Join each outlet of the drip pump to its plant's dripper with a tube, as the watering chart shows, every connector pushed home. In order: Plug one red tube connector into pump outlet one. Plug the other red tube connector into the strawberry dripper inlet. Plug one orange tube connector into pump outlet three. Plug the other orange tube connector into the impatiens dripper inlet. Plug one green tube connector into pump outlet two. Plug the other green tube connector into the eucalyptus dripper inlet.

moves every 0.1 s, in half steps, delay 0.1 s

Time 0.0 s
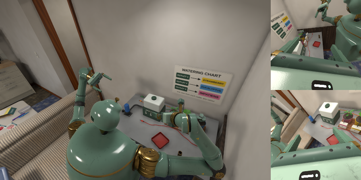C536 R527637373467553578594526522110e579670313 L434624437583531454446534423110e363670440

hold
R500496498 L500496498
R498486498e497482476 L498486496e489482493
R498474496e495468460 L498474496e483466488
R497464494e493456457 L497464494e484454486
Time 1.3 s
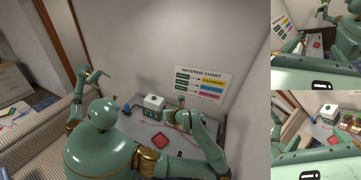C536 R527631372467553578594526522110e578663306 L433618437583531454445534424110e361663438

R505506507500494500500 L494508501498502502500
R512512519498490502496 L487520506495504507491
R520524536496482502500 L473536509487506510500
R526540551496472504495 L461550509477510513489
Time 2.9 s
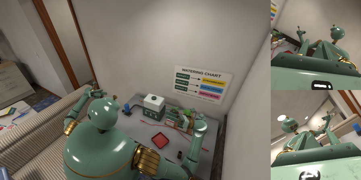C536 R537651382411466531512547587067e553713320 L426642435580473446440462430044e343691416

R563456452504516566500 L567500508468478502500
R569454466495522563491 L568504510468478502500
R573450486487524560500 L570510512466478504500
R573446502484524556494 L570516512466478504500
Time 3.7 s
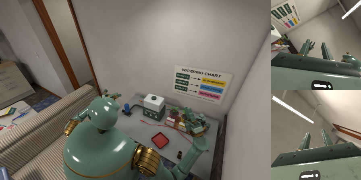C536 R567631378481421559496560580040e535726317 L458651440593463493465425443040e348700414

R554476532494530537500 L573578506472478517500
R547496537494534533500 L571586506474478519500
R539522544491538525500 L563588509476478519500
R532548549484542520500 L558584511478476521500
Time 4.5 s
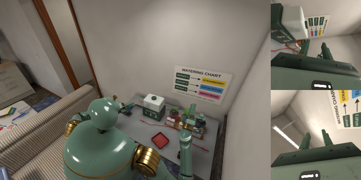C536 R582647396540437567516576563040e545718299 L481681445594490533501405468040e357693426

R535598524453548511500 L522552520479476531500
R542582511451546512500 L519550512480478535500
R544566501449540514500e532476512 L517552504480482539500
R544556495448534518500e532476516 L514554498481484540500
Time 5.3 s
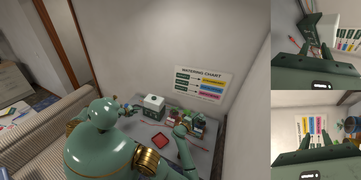C536 R598677399581499558513598483040e557708300 L488704447571548550556417501040e379685438

R511554471436508525500 L511558475484490554500
R506562463435504528500 L515558476484486554500
R503568455433502528500 L518556482486482554500
R504574449433502528500 L519552488488476552500
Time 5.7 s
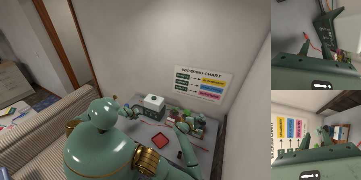C536 R600690392580538546495580441040e561705304 L491717442543577548582445515040e398681440

R506582445433502528500 L520542496490472550500
R509590443435500530500 L518532502493470547500
R512596446437498533500 L515522504497470543500
R514594450441496533500 L511512507496470539500
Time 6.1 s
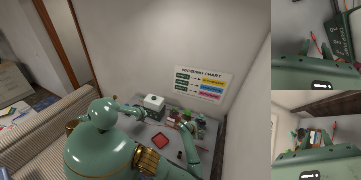C536 R602708381569570519483541410040e562704306 L495726441503589546591478536040e422676435

R514584460451494530500 L507502507497474530500
R510568469463494526500 L505498506499480522500
R506548479474496519500 L502496504500486514500
R505528487485498512500 L500496502501492508500
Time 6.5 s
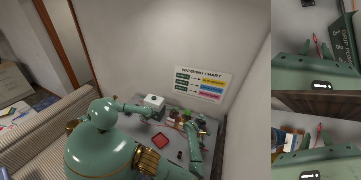C536 R604724373552585496483505402040e562704309 L497727443476587543586498551040e438672427

L498498500500496504500
R500502498498500502500
hold
hold
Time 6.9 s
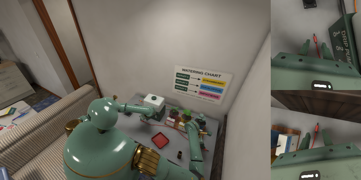C536 R605727372549587492484500401040e563703310 L497727443473587542584501554040e441671425

R506508497500506500497e493508505 L496510504500496500497
R512520497502512500500 L493524511500490498492
R520536496502518498495 L490540515502486498500
R523546493500522498500 L486550520502484500500
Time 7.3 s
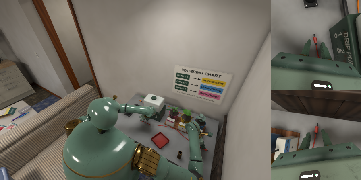C536 R607730372548587489478500402031e562704311 L496731444471587541582500558032e441672424

R521546494500516498500 L488548517500488500500
R513538494500508500500 L491540511500494498500
R506524495 L494526505
R502514498 L496516502
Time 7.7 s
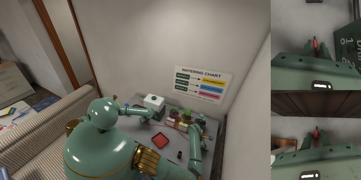C536 R611740370547587484468500405031e561706312 L494741448469587539577500564032e441678422

R502506500 L498506500500500500500
L500502500
hold
hold
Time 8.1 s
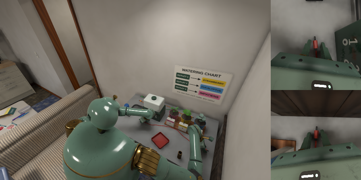C536 R611741370547587484468500405031e561706312 L494742448468587538577500564032e441679422

hold
hold
L498498498
R498498498
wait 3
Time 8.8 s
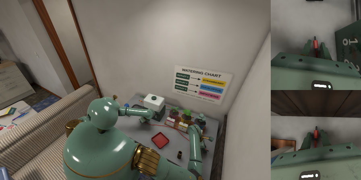C536 R611741370547587484468500405031e561706312 L494742448469587539577500564032e441679422

R498498500500500500468 L500498500500500500468
hold
hold
hold
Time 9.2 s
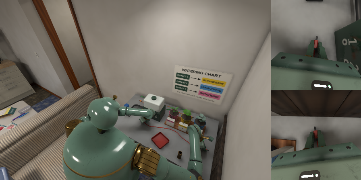C536 R611740370547587484468500405013e561706312 L494742448469587539577500564014e441679422

R500494500502498498500 L498494500500502500500
R498482502502496498500 L498482500500504500500
R494460503504492498500 L500460500500508500500
R491434507507486495500 L500436500500514500500
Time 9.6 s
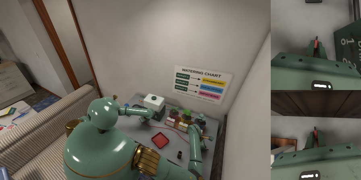C536 R611738371548586486470501405013e561705311 L494739448469587539578500562014e440678423

R489414509509480493500 L500416502500520500500
R483402514509474493500e515480488 L500404502500524502500
R474406521507468491500 L502406502500530502500
R463418530507460491500 L502416504500538502500
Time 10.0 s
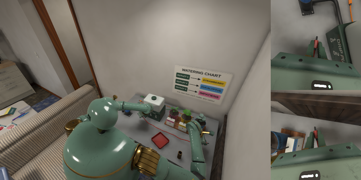C536 R608720373554584500487509401013e564702308 L494721448476587544587499549014e436669429

R450434542503452490500 L503434506500546502500
R435450552501444490500e502498504 L502452504498554502500
R428468555497438492500e497506508 L502470504498560500500
R422484555495436494500e495510511 L502486504500562500500
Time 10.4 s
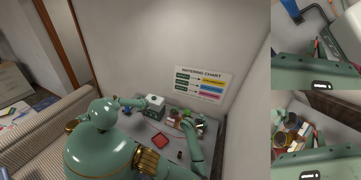C536 R594707384555579525530509405013e565699307 L495708449496587549600500509014e427665435

R420498556492436497500e494512517 L502500500500562500500
R420510554490436499500e490514521 L502512498500562502500
R429526548488442501500e486518520 L502526500500556500500
R440546541488452503500e482526516 L502546500500546500500
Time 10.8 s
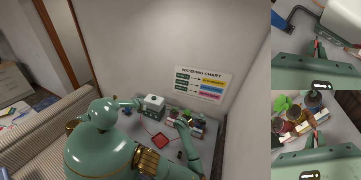C536 R580708394544581540565503424013e564701310 L495709449515587548595500469014e419673437

R459562531489464505500e477532511 L504564502500534500500
R480576522491476505500e472534501 L507576505500522500500
R498576518493486505500e474530499 L509574511500514500500
R506562515494492505500e480522500 L510560513500508500500
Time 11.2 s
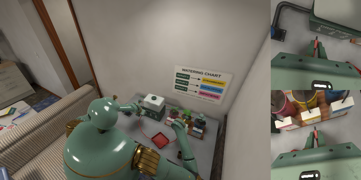C536 R573722400531585542581500441013e560707313 L497723451525587543586501449013e413684436

R508540513498494502500e488514503 L507538511500506498500
R507522509e492508503 L507520507
R505508506 L503508506
hold
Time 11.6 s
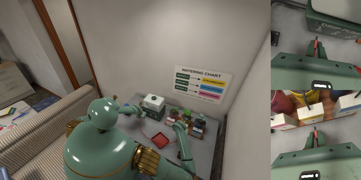C536 R574730403528586542583500444013e557711314 L498730453527587542584500446013e412688434

L500500500
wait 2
R500498500 L500498500
R502498504500498500500 L502498504504502500500
R505498507502498498500 L505498507504504498500
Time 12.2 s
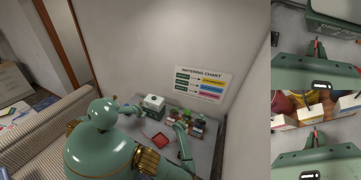C536 R574729403528586542583500444013e557711314 L499731453527586542584500446013e412688434

R505498507502498498500 L505498509504504498500
R503498508502498498500 L505498507506504495500
R505498507504498498500 L505498507
R505498507 L505498507504502498500
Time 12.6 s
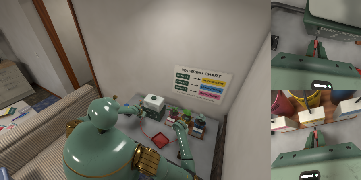C536 R575729405529585543584499446013e557711315 L500730455530584545583500444013e412689434

R505498507 L505498507
R505498507500498500500 L505498507
R505500507 L505498507
R505498509 L505498507
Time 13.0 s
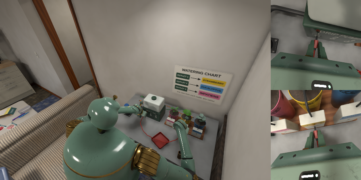C536 R577729407528585544585499447013e557710316 L501730457531584545582500443013e412688434

R505498509 L505500509
R505498509 L507498509
R505498509 L507498511
R507498511 L509498511
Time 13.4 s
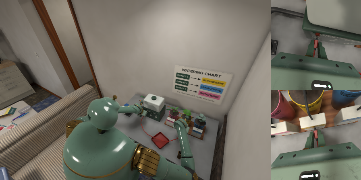C536 R578729409528585544585499447013e557710318 L502730459531584545582500443013e413688434

R508498513 L509498511
R510498515 L512500515
R510498517 L512500517
R510498517 L512500517
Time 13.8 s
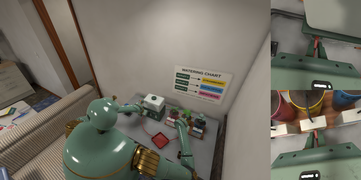C536 R579729410528586543585499447013e557710320 L503730460530584545582501443014e415687434

R500500502502500500500 L502500502502500498500
hold
hold
hold
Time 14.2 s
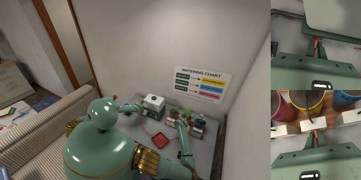C536 R579729410528586543585499447013e557710319 L503730460530584545582500443013e415687434

hold
hold
R500498502502500500500 L502500502502502498500
R498498500 L500500500
R498498498 L500500498
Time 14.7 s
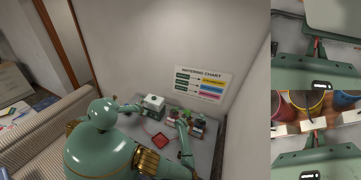C536 R579729410528585544585499447013e557710319 L503730460531584545582500443013e414687434

R498498498502500500500
hold
hold
hold
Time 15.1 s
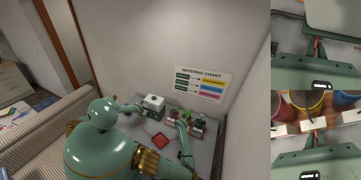C536 R579729410528585544584500446013e557710319 L503730460531583545582500443013e414688434

R498498498500500500516 L500500498500500500516
hold
hold
L498498498
R500496496 L496494496
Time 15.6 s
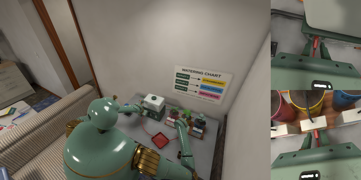C536 R579729410528585544584500446029e557710319 L503731460531584545582500443029e414688434

R497492494 L495488494
R493486493 L487476489500498500500
R491480491 L474464481500496500500
R485476490500498500500 L451458477498488500503
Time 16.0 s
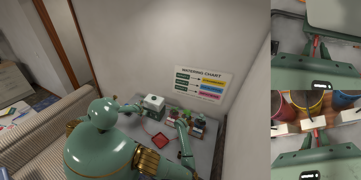C536 R578728409529585544584500446029e558709318 L502728459531584545582500443029e413687435

R477474489500496500500 L425456476498478500500
R469474492502494500503 L399458479496468502503
R457474495502492500500e498502500 L377460482496460502500
R444480502502488500500 L365464483494454503500
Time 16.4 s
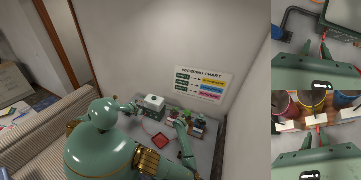C536 R574723407528585546586500449032e559708317 L487719454525584548590499456035e404684438

R429486510502486500500 L363468486494452503500
R423490513504484498505 L362472492494450503504
R425492513504482500500e486514518 L361480502496446504500
R433492512504484500500e484514520 L358490512496442504500
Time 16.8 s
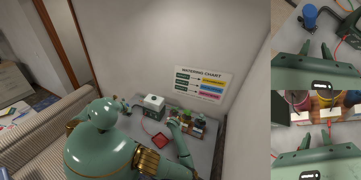C536 R560720409524583550590500457037e558709319 L459712450508586551599498488039e386675442

R443494511502486500500e486512520 L358500522496438502500
R453494509502490500500 L358506528498436502500
R464496506502492500500 L356508529498434502500
R478498503500496500503 L358506528498436502500
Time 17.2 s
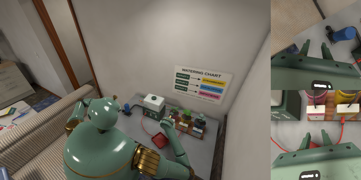C536 R546718411519582554594500467037e554712323 L426712455483587547593499536039e362664438

R492500501500498500500 L358506528500434502500
L366506525500438502500
L380506522500444502500
L403504517500454500500
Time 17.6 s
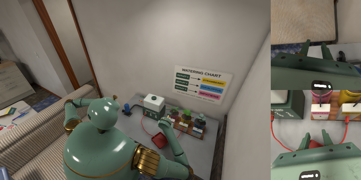C536 R544718412518582554595500469040e554712324 L400713460466587536572500569039e348661431

L433504512500468500500
L462502506500482502500
L484500502
L496500500500498500500
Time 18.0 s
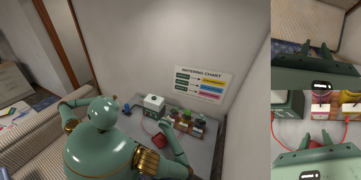C536 R544718412518582554595500469040e554712324 L385714463458587527553500585039e341660426

hold
hold
R500494498e508490497 L500496500
R500486498e525462493 L500486498e502492498
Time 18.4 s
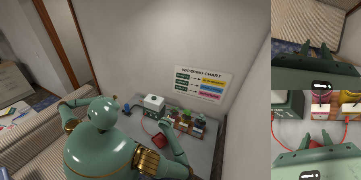C536 R545718412518582554595500469040e554712324 L385714463458587526552500585039e340660426

R498474498e535438488 L500474498e502482496
R500462498e533422486 L500462498e501468494
R500452498e529416489 L500454498e501458494
R500446498e525414493 L500446498e501452494
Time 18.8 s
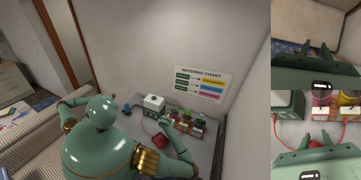C536 R544713412518582554595500468040e560701322 L385709463458587526552500585039e340656425

R500444498e519420494 L500444500e501452494
R500450500e511428493 L500448500e501454494
R498454500e507434493 L500454498e501454494
R500454500502500500500e505436493 L500454498e501454494
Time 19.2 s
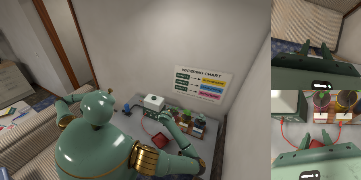C536 R544702411518582554595500468040e564684321 L385697463458587526552500585039e341646424

R500454498e505440493 L500454500e502454496
R500460498e503446494 L500460500e502460496
R500460500e504446496 L500460500e502462496
R500458500e502446498 L500458500e502460496
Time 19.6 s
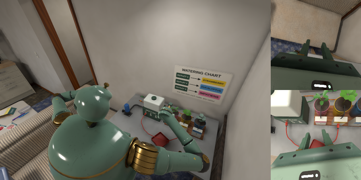C536 R544693411518581555595500468040e565671320 L385688463458587526552500585039e341636423

R500458498e502446498 L500458498e502458496
R500458498e502446498 L500460498e502458496
R500460500e502448498 L500460500e502460496
R500462500e502448498 L500460500e502460496
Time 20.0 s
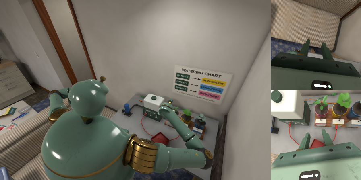C536 R544684411518581555595500468040e566660319 L385680463458587526552500585039e342627422

R500462500498500500500e502448498 L500462500e502462498
R500462498e502446498 L500462498e502460498
R500468498e502448496 L500466500e502462498
R500476500e501456494 L500476500e502470498
